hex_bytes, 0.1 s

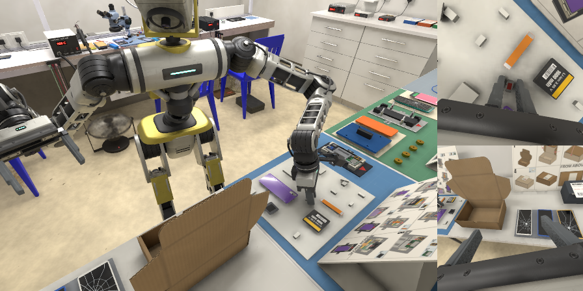R -350 358 364, 65 52 -55, -62 -5 -78, 110. L 290 589 490, 29 95 -14, -43 0 -91, 21. Base. Camera 609, 0 62 79, 100 0 0

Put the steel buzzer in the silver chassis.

800800800800800800000800800800800800800E8B800800800
